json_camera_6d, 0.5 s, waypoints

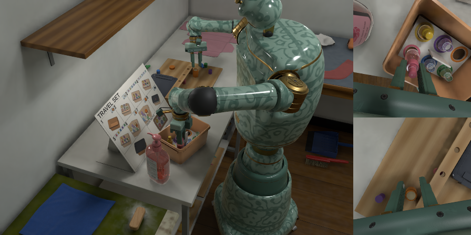R 109 -290 1964, 6 95 31, -93 16 -32, 29. L 19 90 1493, 3 78 62, 38 -58 71, 22. Base. Camera 1898, -2 -78 -63
{"right": {"position": [0.109, -0.290, 1.964], "rotation": [0.352, 0.269, -0.896, -0.934, 0.158, -0.320], "gripper": 0.029}, "left": {"position": [0.019, 0.090, 1.493], "rotation": [-0.923, -0.220, 0.317, 0.385, -0.584, 0.715], "gripper": 0.022}, "base": [0.000, 0.000, 0.000]}

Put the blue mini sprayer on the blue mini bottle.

{"right": {"position": [0.132, -0.354, 2.067], "rotation": [0.414, 0.500, -0.761, -0.910, 0.242, -0.336], "gripper": 0.026}, "left": {"position": [0.019, 0.090, 1.493], "rotation": [-0.923, -0.220, 0.317, 0.385, -0.584, 0.715], "gripper": 0.013}, "base": [0.000, 0.000, 0.000]}
